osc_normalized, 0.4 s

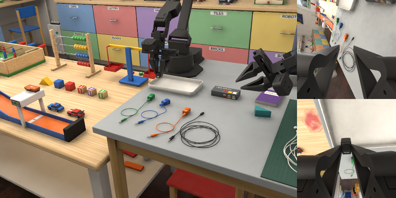R 258 -464 821, 25 2 -97, -1 100 2, 17. L 366 -104 884, 12 -83 -54, -31 49 -81, 28. Camera 1213 101 1275, -75 -49 -45, -52 85 -6

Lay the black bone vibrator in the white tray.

[0.002, 0.000, -0.048, 0.005, 0.003, 0.003, 0.78, 0.015, -0.021, -0.025, 0.001, 0.004, 0.004, 0.15]
